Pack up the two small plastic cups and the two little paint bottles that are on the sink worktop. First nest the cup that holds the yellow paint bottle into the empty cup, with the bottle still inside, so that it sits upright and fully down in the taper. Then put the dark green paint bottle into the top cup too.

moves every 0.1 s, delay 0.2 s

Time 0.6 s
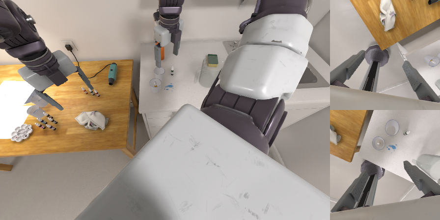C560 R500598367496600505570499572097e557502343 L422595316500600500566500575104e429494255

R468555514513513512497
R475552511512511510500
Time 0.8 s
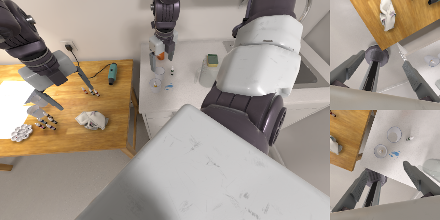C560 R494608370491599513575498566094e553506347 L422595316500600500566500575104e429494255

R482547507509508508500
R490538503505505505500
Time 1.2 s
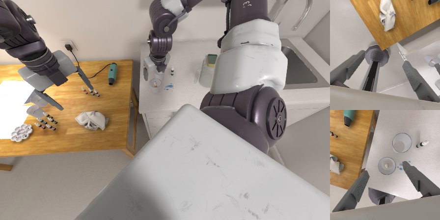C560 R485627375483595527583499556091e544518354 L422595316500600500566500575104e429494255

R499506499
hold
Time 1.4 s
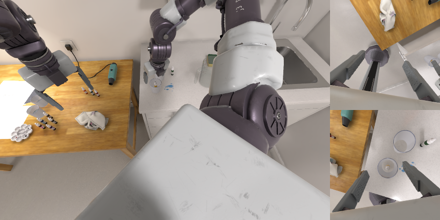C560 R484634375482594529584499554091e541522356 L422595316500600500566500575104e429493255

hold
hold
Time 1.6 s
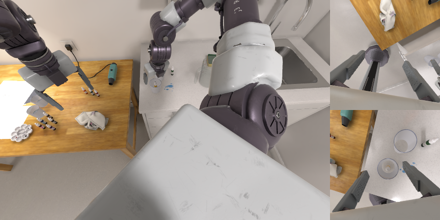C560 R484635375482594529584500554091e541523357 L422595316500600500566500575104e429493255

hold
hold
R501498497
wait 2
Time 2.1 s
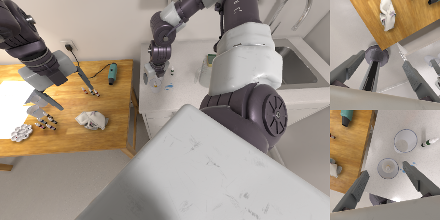C560 R484635375482594529584500554091e541523357 L422595316500600500566500575104e429494255

hold
R501504501
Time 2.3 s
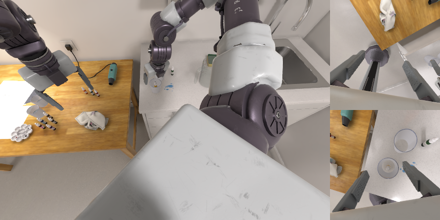C560 R484634375482594529584500554091e541523357 L422595316500600500566500575104e429494255

R502510503
R503519503
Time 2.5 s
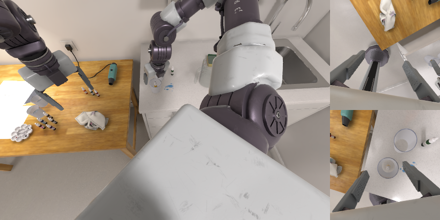C560 R484634375482594529584500554091e541523357 L422595316500600500566500575104e429494255

R502524501
R501523499
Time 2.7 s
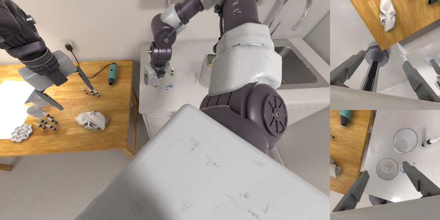C560 R484637376482594529584500554091e541524357 L422595316500600500566500575104e429494255

R500517498501500501468
R500509498
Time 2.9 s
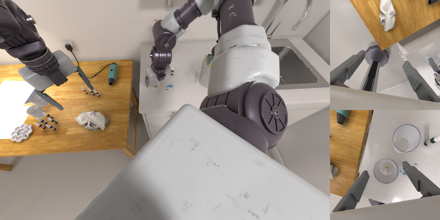C560 R485641376482594529584500554091e540527358 L422595316500600500566500575104e429494255

R500504498
R500500498500500500500 L501499498
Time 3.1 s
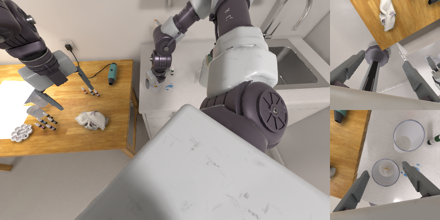C560 R485645376482594529584500554089e538530359 L422595316500600500566500575104e429494255

hold
hold
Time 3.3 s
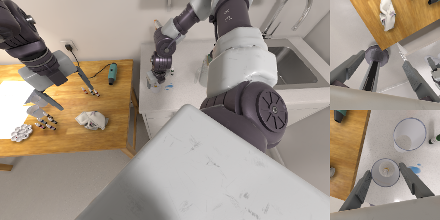C560 R485647376481594529584500554069e538531359 L422595316500600500566500575104e429493255

R500499499
R500499499500500500492
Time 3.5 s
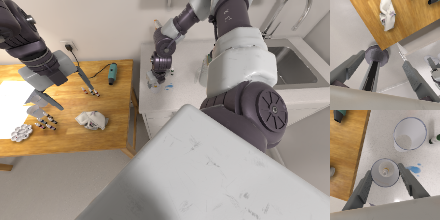C560 R485647376481594529584500554065e538531359 L422595316500600500566500575104e429494255

R501495499
R501489498
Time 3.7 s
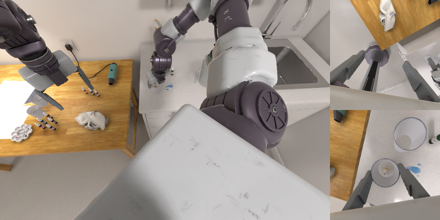C560 R485647376481594529584500554065e538531359 L422595316500600500566500575104e429494255

R500478498
R500466498
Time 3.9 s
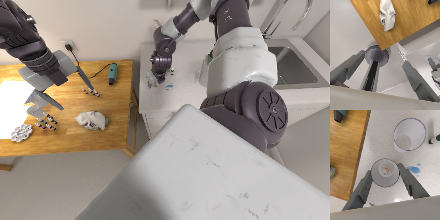C560 R485646376481594529584500554065e538530359 L422595316500600500566500575104e429494255

R501460502
R503461508
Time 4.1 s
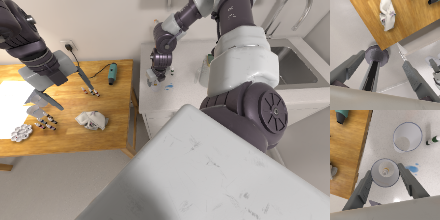C560 R485643376481594529584500554065e540528358 L422595316500600500566500575104e429494255

R505469519
R507481531
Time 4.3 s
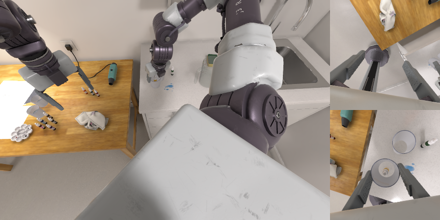C560 R485633377481594529584500554065e543524357 L422595316500600500566500575104e429494255

R509492540
R510498543
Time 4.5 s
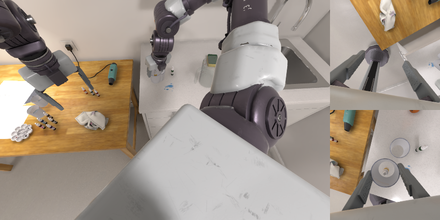C560 R486629380481594529584500554065e546521355 L422595316500600500566500575104e429494255

R509500537
R506500526
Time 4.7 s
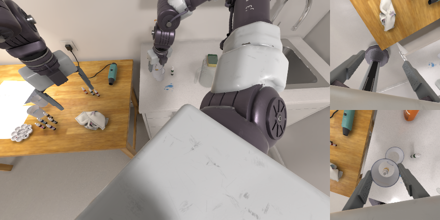C560 R487627388481594528584500554065e548521355 L422595316500600500566500575104e429494255

R504499514
R502498505
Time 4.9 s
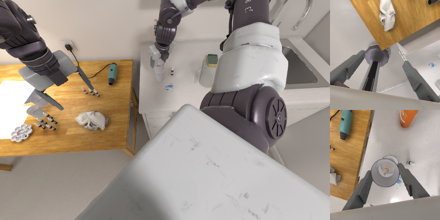C560 R489627397481594528584500554065e548522355 L422595316500600500566500575104e429494254

hold
hold
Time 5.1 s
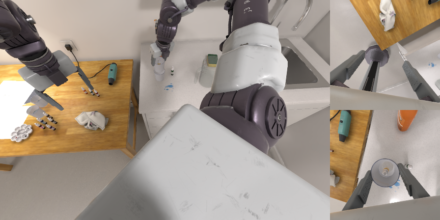C560 R490627400481594529584500554065e548523355 L422595316500600500566500575104e429493254

R500499499
hold
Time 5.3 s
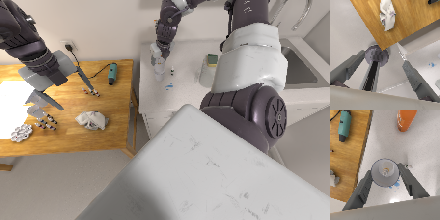C560 R490627400481594529584500554065e548523355 L422595316500600500566500575104e429493255

R500501498501499499500
R500504498502499497500
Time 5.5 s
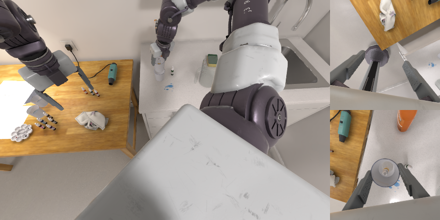C560 R490627400481594529584500554065e548523355 L422595316500600500566500575104e429494255

R500509497503500496500
R499512497503500495500
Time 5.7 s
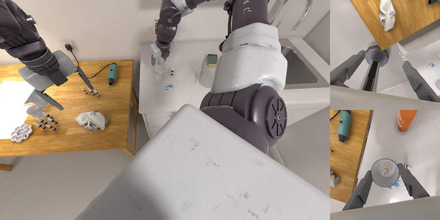C560 R490628400482594529584499555065e548523355 L422595316500600500566500575104e429494255

R499513497503499496500
R499511498502497497500
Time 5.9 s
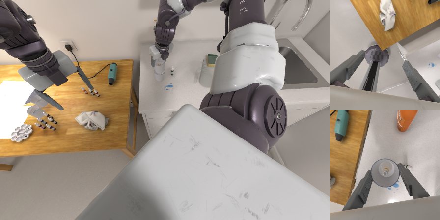C560 R490630400485594531584495554065e545523356 L422595316500600500566500575104e429494255

R500507498501491499500
R500503498501484500500
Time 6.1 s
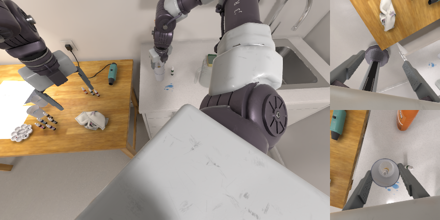C560 R490633400487594533583492555065e542524357 L422595316500600500566500575104e429494255

R500499498500481500500
R500498497500482501500
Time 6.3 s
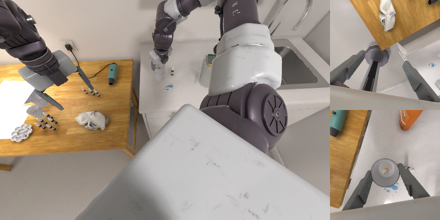C560 R490635400486594532579491561065e542525357 L422595316500600500566500575104e429493255

R501498499497491503500
R502499500494501506500
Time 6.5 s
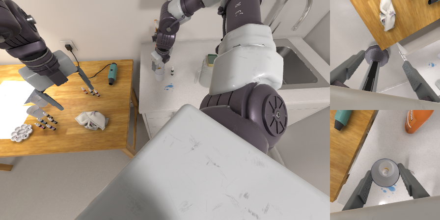C560 R489635400482594530570491571065e544525357 L422595316500600500566500575104e429493255

R502499501494511506500
R502501500495515505500
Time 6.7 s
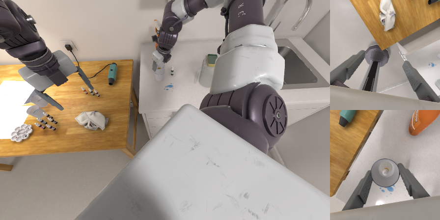C560 R489635400478594528566493575065e546526357 L422595316500600500566500575104e429493255

R502502499497512504500
R501503499
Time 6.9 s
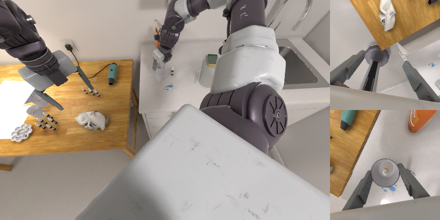C560 R490635400476594524573501569065e549527356 L422595316500600500566500575104e429494255

R500504498501501499500
R499504498503500497500
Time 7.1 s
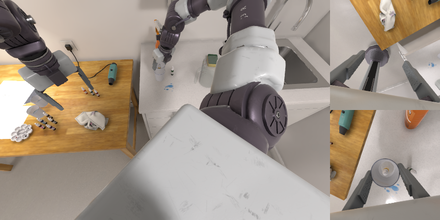C560 R490635400476594524577503564065e549528356 L422595316500600500566500575104e429494254

R499504497502500497500
R500503498
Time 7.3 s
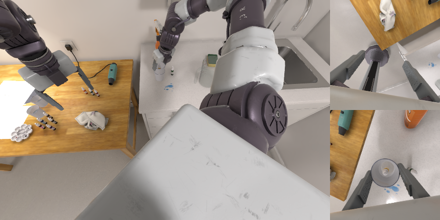C560 R490637400476594525578503563065e549529357 L422595316500600500566500575104e429494255

R501503498
R501503498500500500518
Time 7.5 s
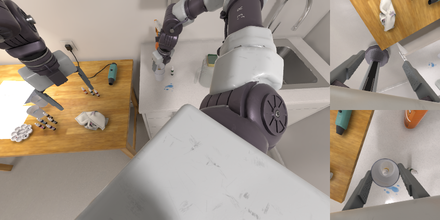C560 R490637400478594527578500563065e547528357 L422595316500600500566500575104e429494255

hold
hold
